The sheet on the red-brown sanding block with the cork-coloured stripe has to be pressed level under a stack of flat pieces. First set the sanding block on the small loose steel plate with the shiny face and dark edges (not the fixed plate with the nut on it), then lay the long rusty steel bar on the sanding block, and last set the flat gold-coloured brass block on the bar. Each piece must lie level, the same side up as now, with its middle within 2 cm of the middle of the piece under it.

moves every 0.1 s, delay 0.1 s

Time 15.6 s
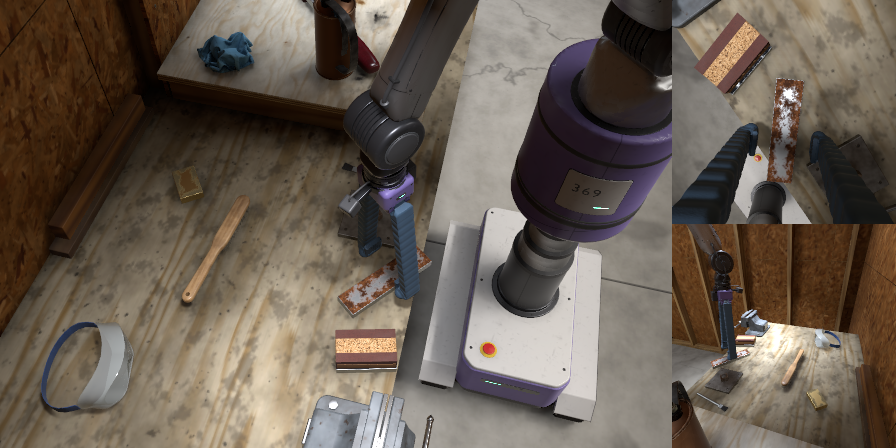C557 R523776406508599506443500582086e557575425

R500501501
R500509500500499500500
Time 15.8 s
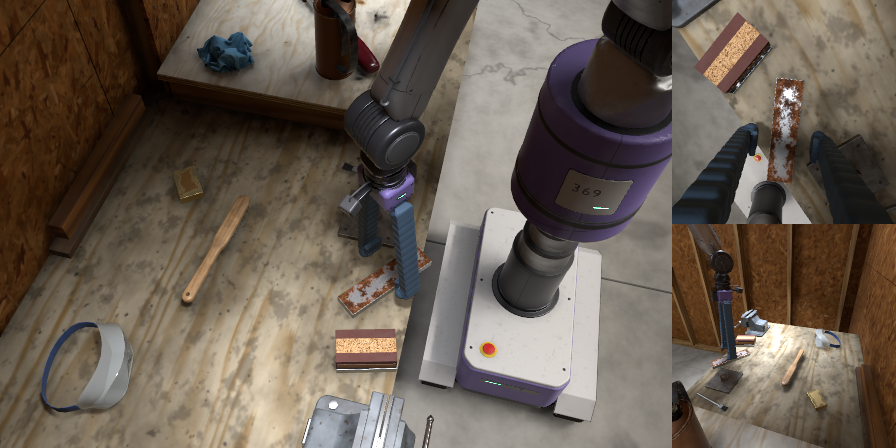C557 R523776406508599506443500582086e557575425

R500517500500498500500
R499520500
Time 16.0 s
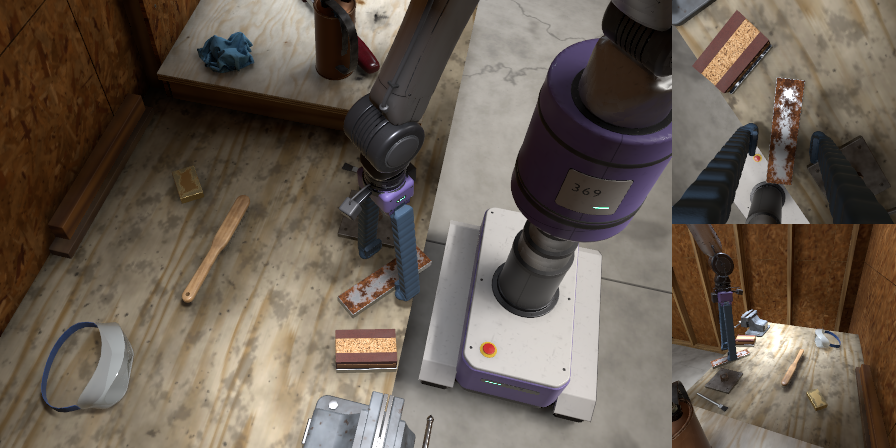C557 R523779406508599506442500581086e556576424

R500517500
R500512500
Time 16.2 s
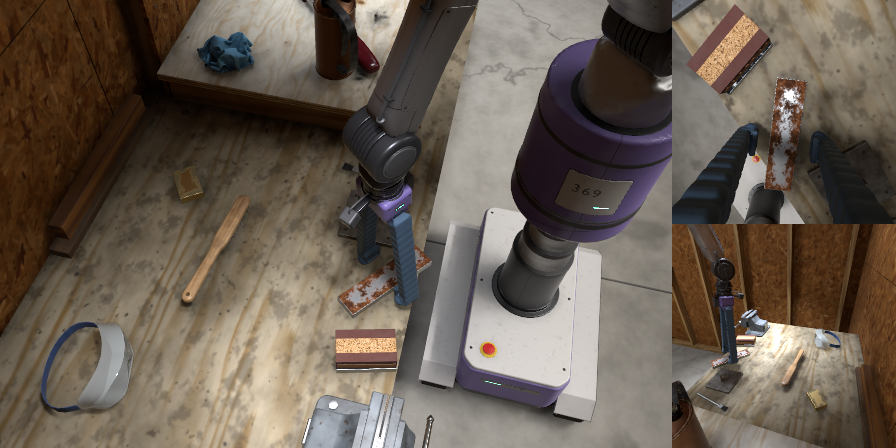C557 R522783406509599507441500581086e553580422

R501508501
hold
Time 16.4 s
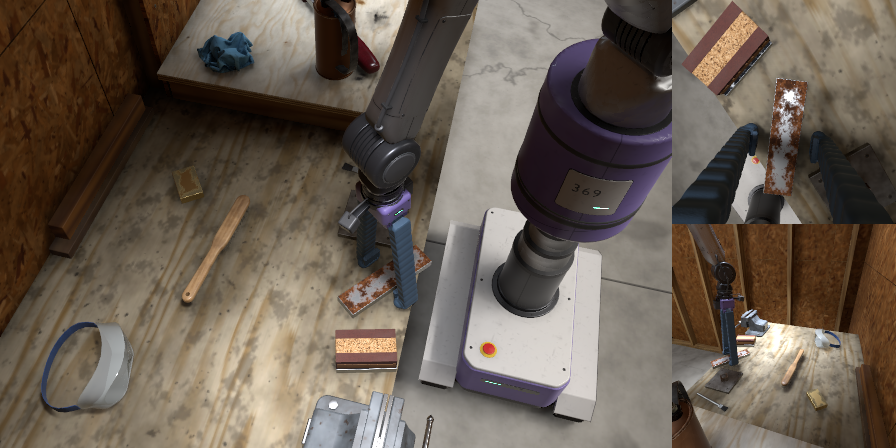C557 R522786406509599507441500581086e551582421

R500501501500500501460
R500501501500500500460
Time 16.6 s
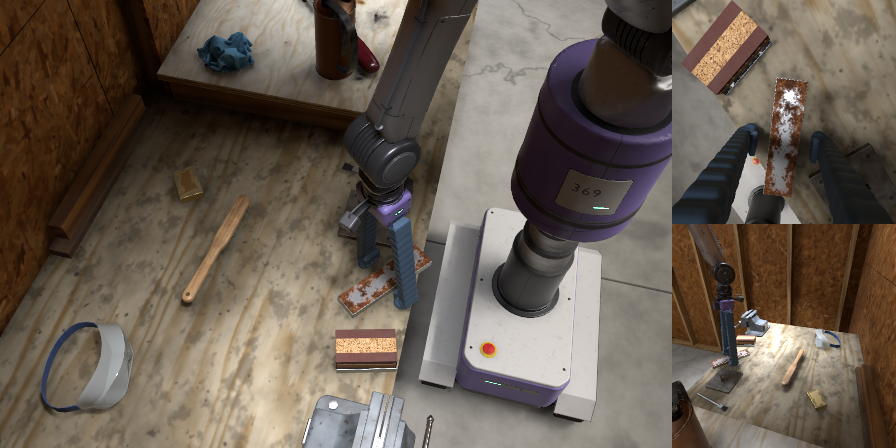C557 R523786406508599506441500581086e551582421

R500501501500500500460
R500502501501500500478
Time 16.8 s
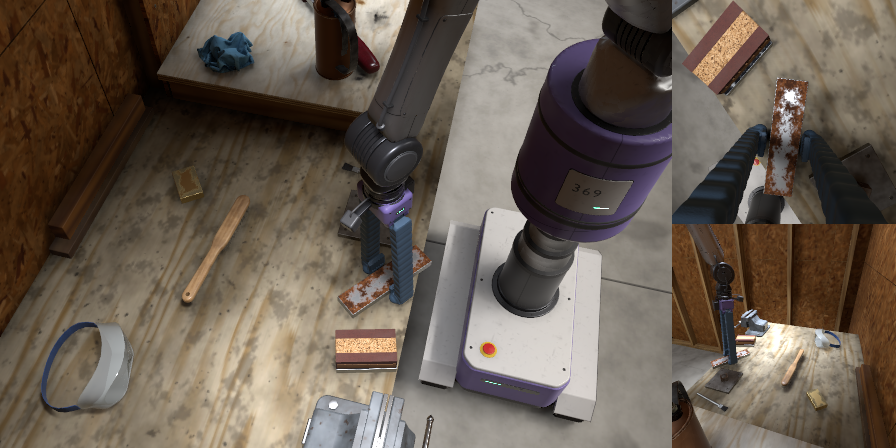C557 R522785406508600506441500581049e551581422

hold
hold
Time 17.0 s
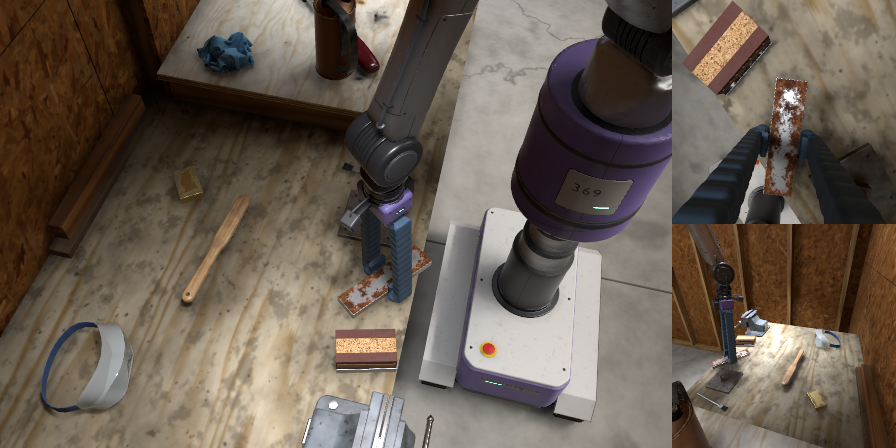C557 R523785406508600506441500581049e551582421

hold
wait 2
R500497501
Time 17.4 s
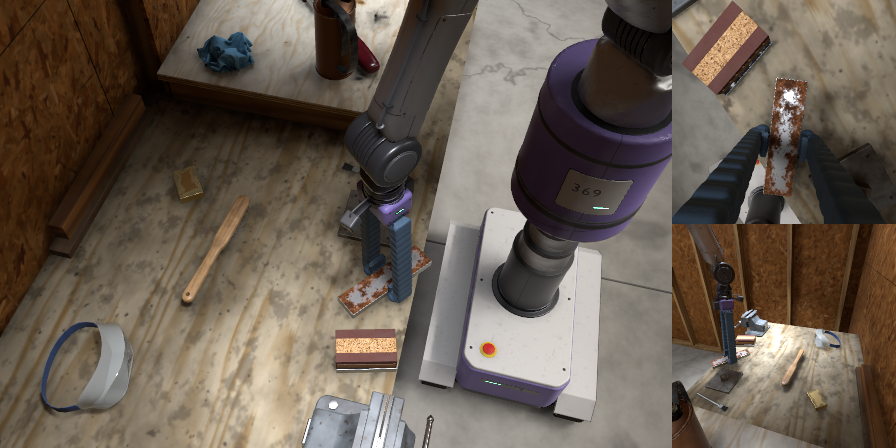C557 R522785406508599506441500581049e551582421

R500491501
R500486501
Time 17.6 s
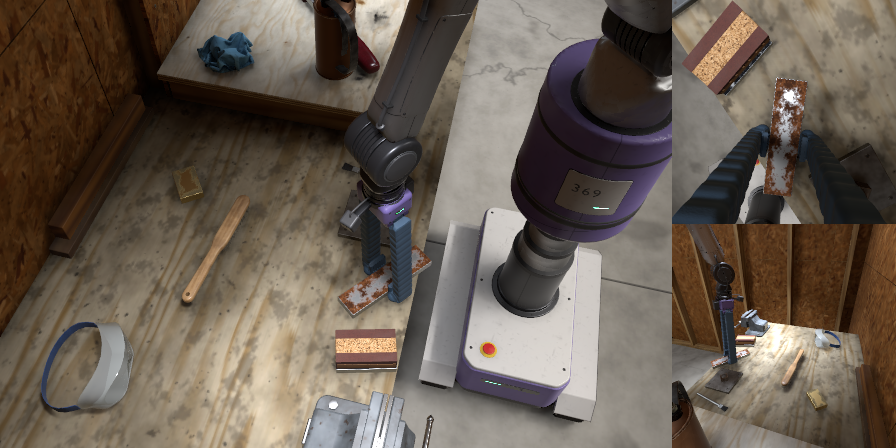C557 R523785406508599506441500581049e551581422

R500483500
R500487500
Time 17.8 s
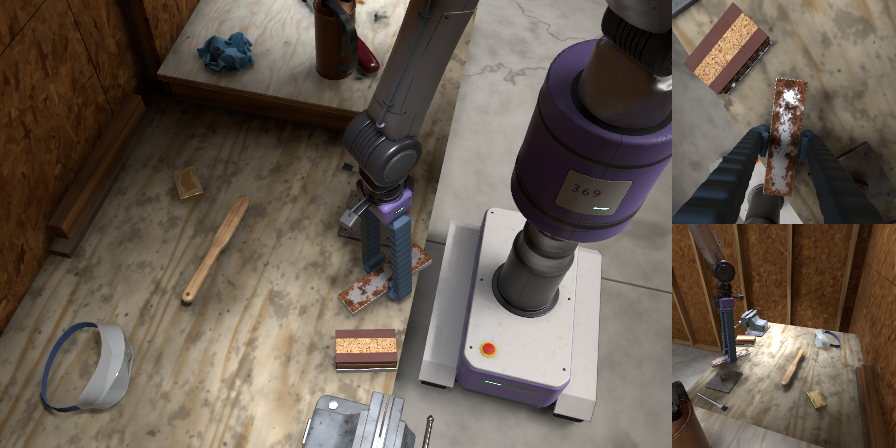C557 R522783406508599507441499581049e552581422

R500488500
hold
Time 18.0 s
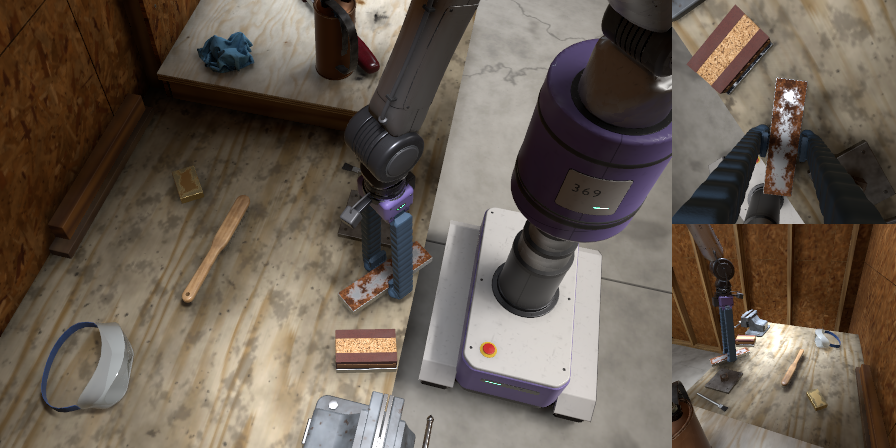C557 R523782406508599507441499581049e553579422

hold
R500485501
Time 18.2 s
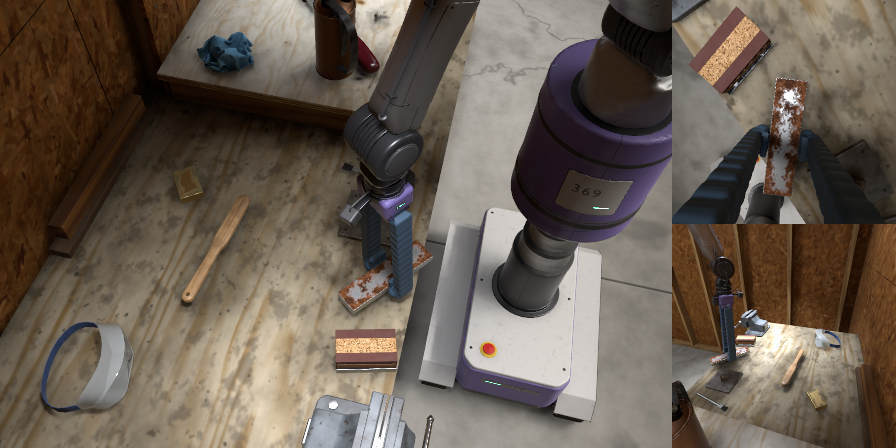C557 R523781406508599507441499581049e554578423

R500472500499501500500
R500461499499503500500
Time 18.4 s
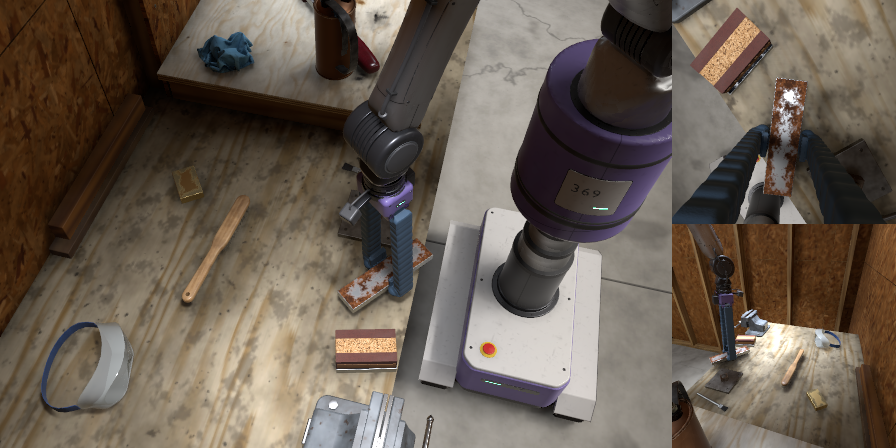C557 R522778405508599507441499581049e555578423

R498461497500505501500
R497469491500510500500
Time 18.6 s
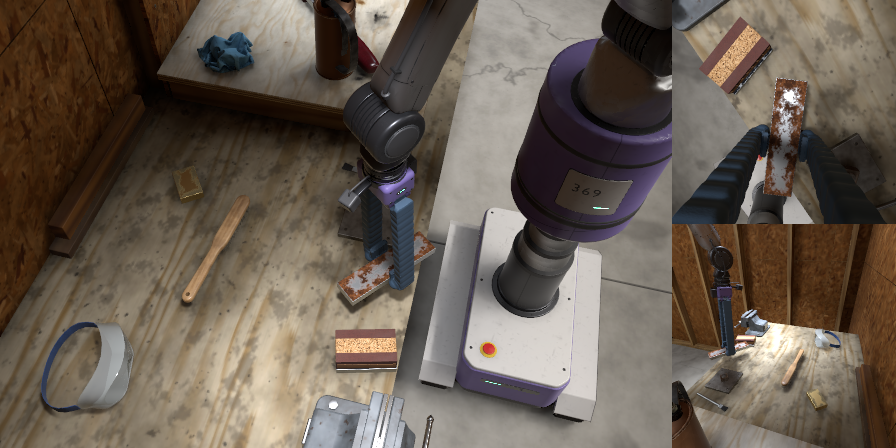C557 R522770405509599506444500583049e559573426

R496479486500516500500
R495486483500518500500
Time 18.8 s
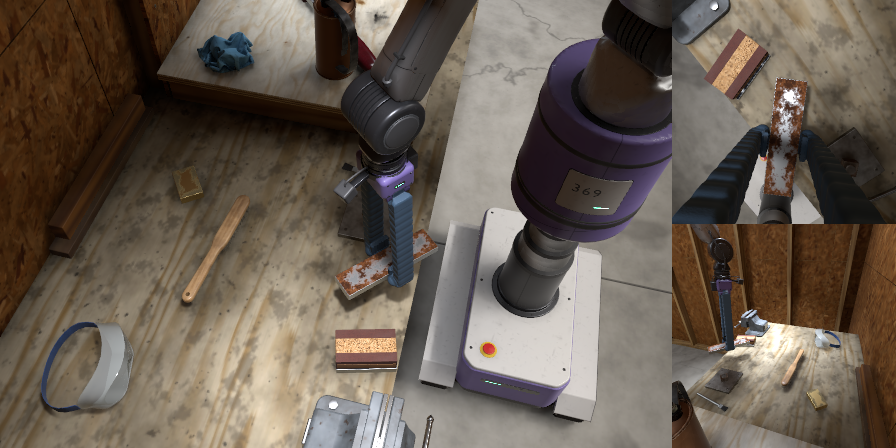C557 R522765403509599506452500588049e563570428

R495489481499518501500
R495491481499517501500
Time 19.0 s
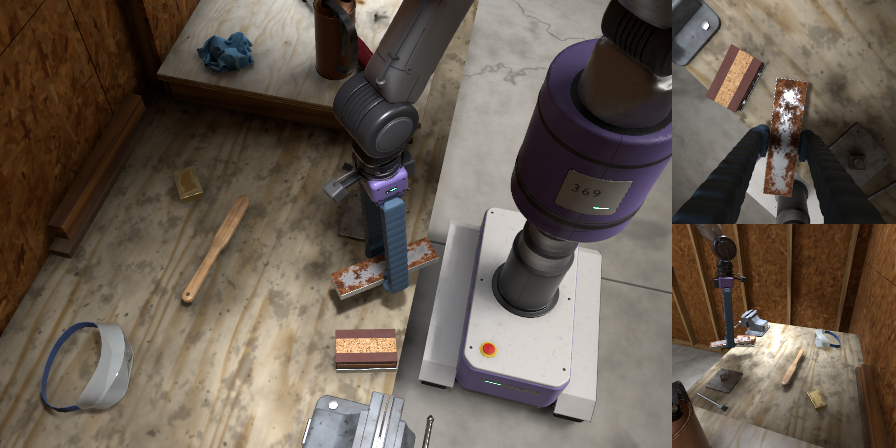C557 R521763399510599505465499594049e563570427

R495492482499517501500
R495493482499518500500
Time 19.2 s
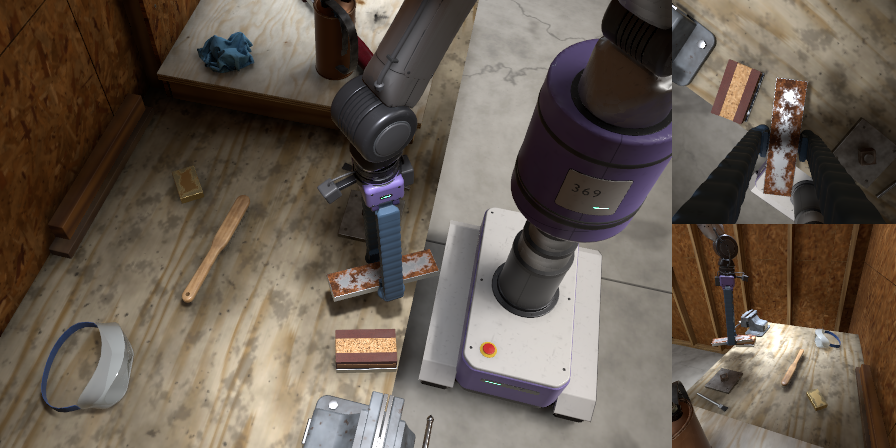C557 R519763395510599503477499597049e563571426

R494493481499518500500
R495494481499517500500
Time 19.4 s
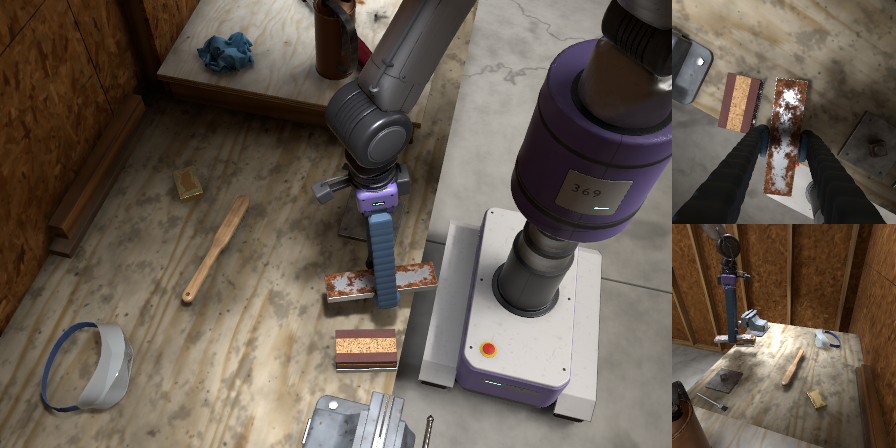C557 R518762390511599502491499600049e563572425

R495495481499517501500
R495495481499518501500
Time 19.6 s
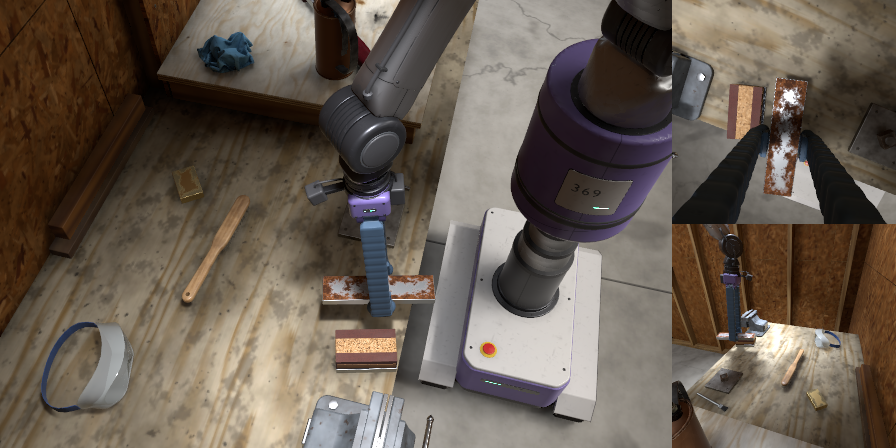C557 R517762386511599500504499600049e562573424

R495495481499518501500
R494496481499517500500
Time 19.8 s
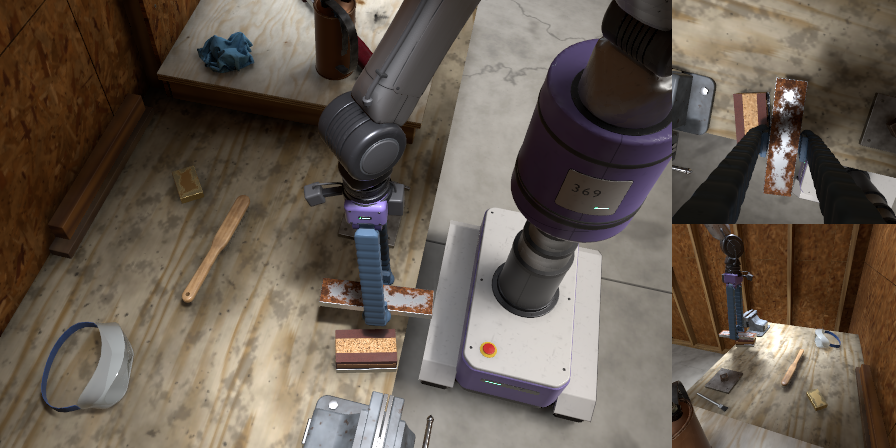C557 R516762382510599499519499598049e562573422

R495496481499517500500
R494497479499517500500
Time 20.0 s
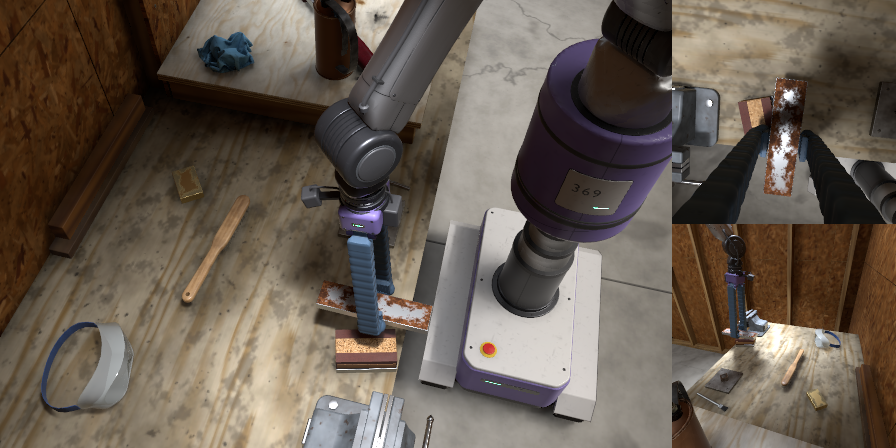C557 R514762377511599497531499595049e561575421

R494500478500516501500
R494505479500510501500
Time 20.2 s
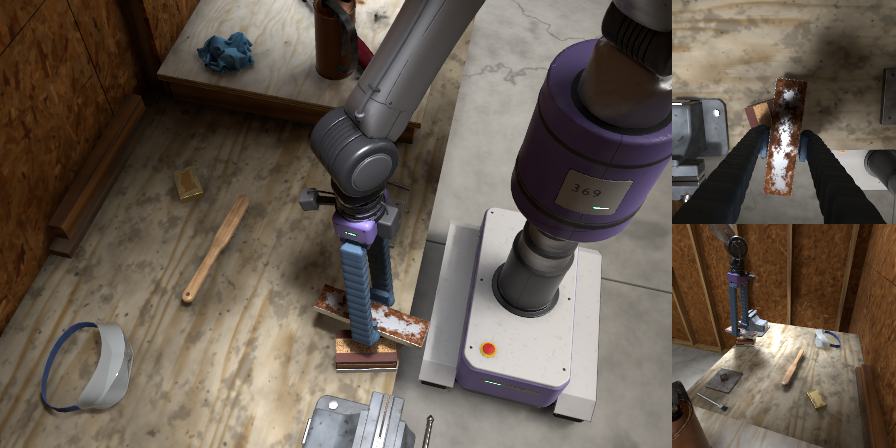C557 R513763373510599496543499590049e560576419

R495507482499504501500
R498504490
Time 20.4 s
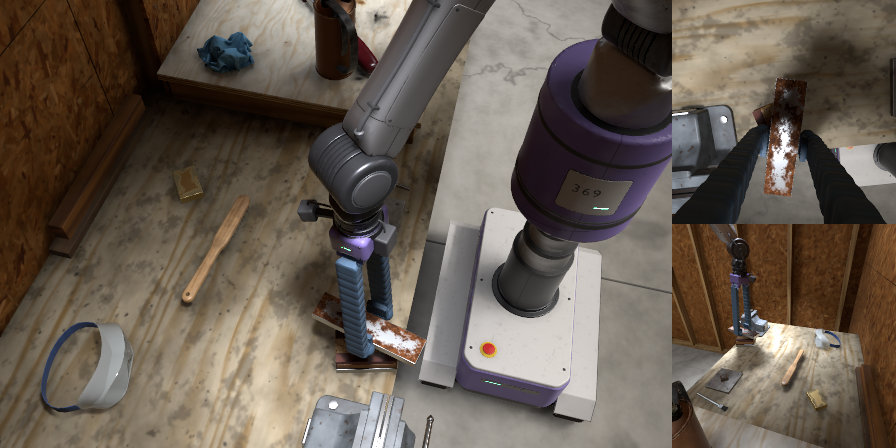C557 R512766368509599496549499587049e559578415

hold
hold
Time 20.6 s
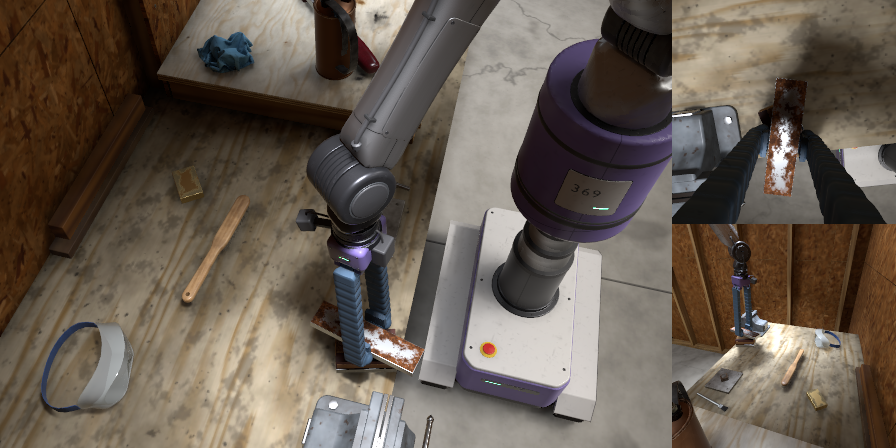C557 R511767366509599495549500587049e558580414

R500494502
hold
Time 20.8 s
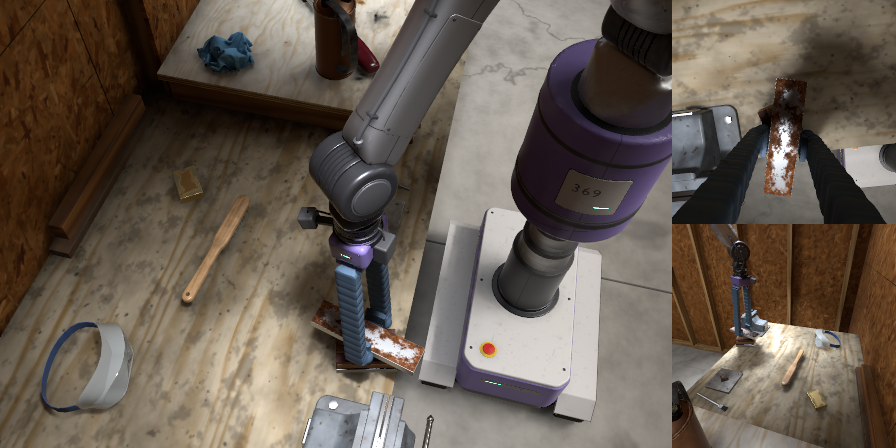C557 R511767366509599495549500587049e558580414

hold
R500500501
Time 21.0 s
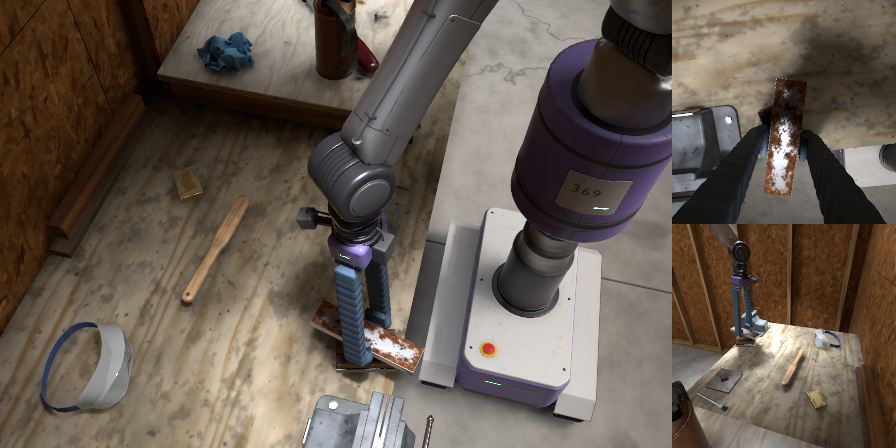C557 R511767366509599495549500587049e558580414

R500506501
R500508501
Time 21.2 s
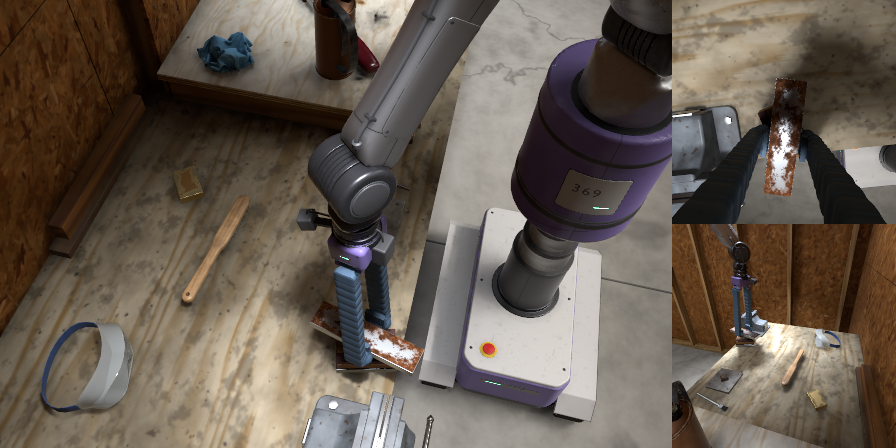C557 R511769366509599495549500587049e558580414

R500506501
R501502501
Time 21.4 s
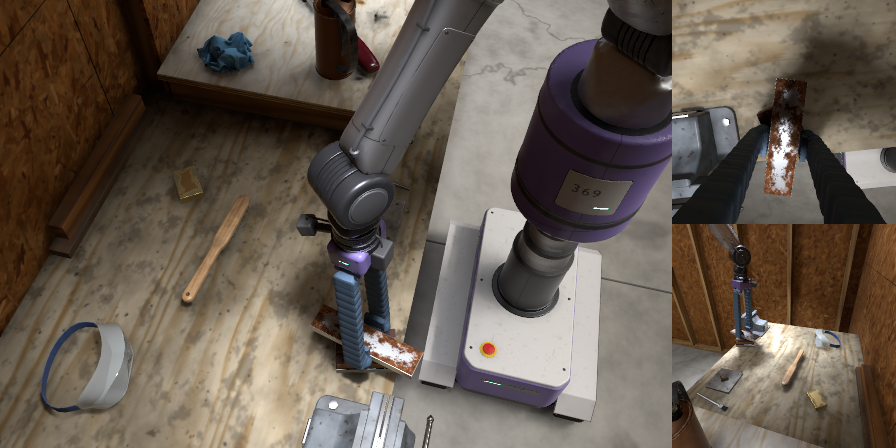C557 R511772366509599495549500587049e556582413

R501500501
R500498501
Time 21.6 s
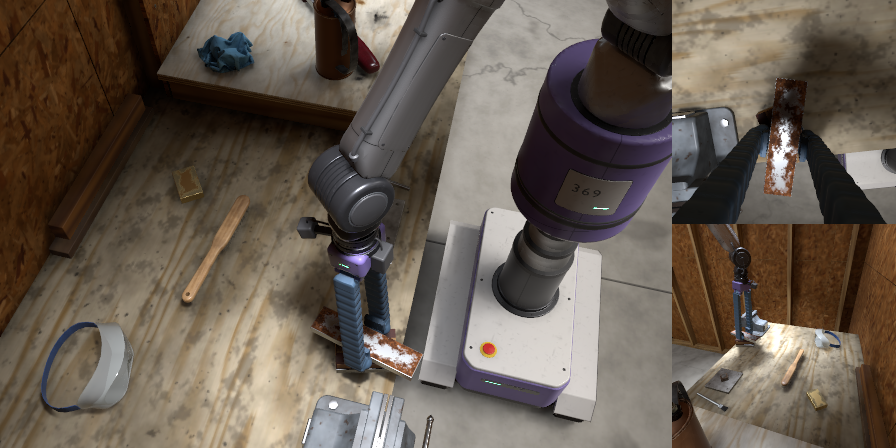C557 R511773366509599495549500587049e555583412

R500501501500500500531
R500500501
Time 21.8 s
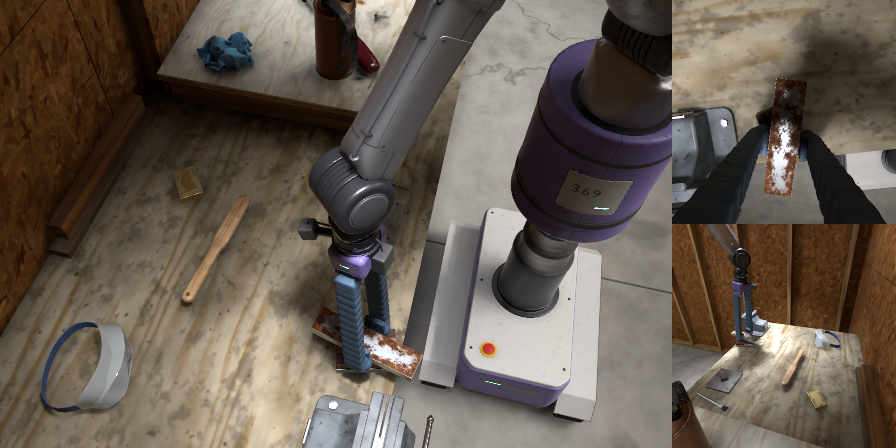C557 R511774366509599495549500587049e555584412

hold
hold
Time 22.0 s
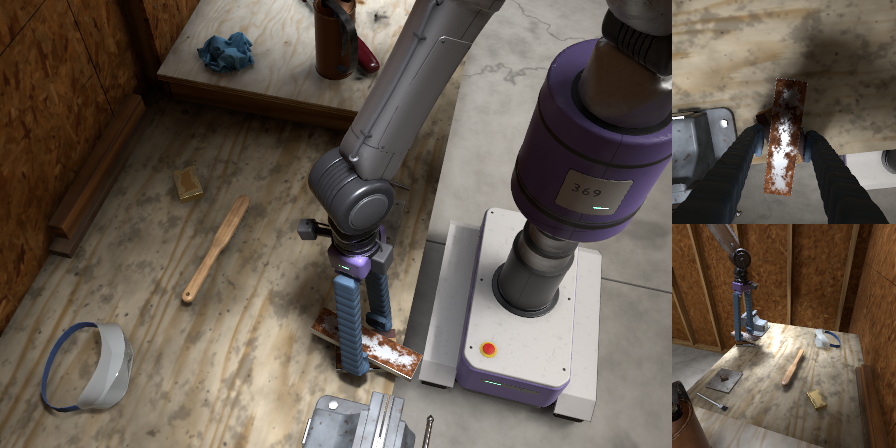C557 R511774366509599495549500587077e555584411

hold
hold
R501482501
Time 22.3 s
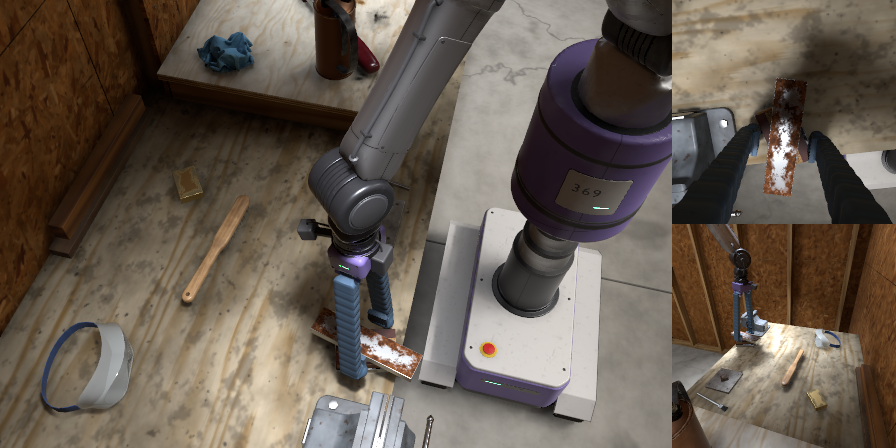C557 R511774366509599495549500587080e555584411

R498466503
R489462514500501500500
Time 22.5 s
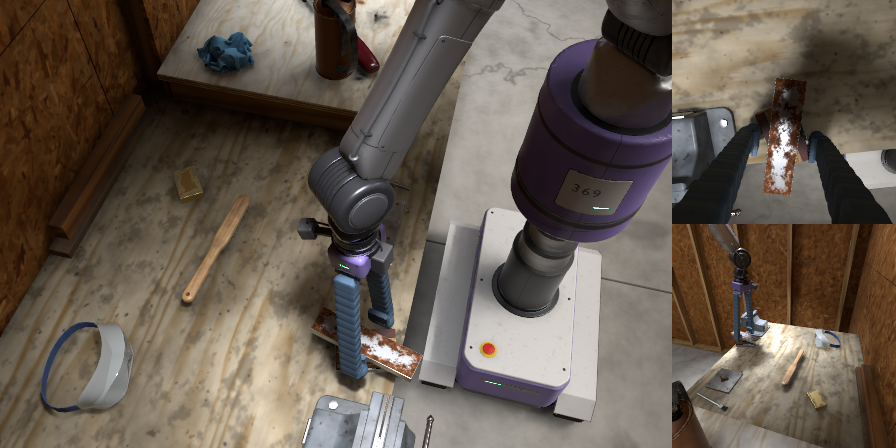C557 R511772366509599495549500587080e556582412

R477471526
R468483534501503500500
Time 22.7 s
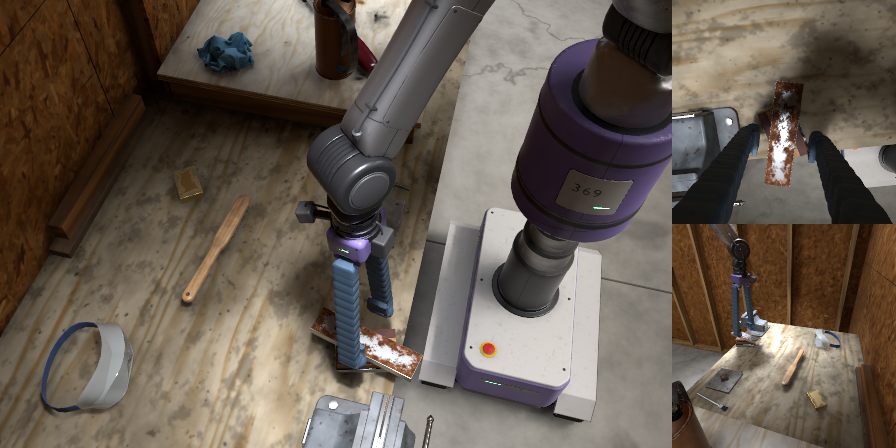C557 R509763369508600495550501587080e559578416

R465491538501506500506
R463496539501508501500
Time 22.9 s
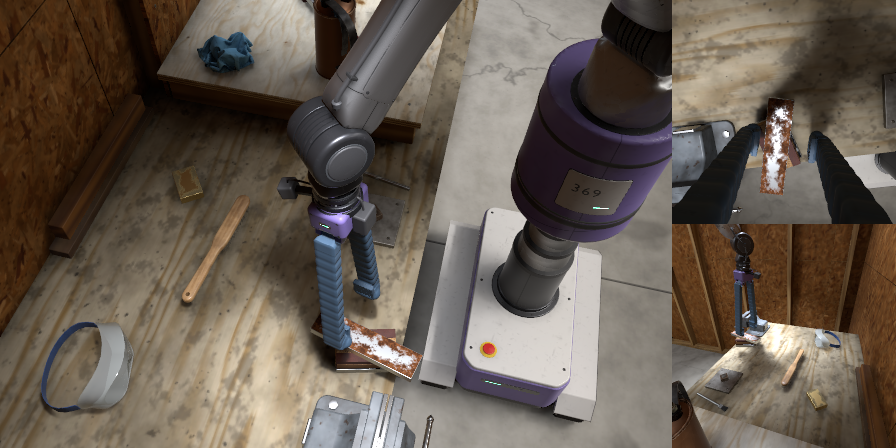C557 R503760376508599494551500586080e557577422

R463499539502508501500
R464499539502509502500
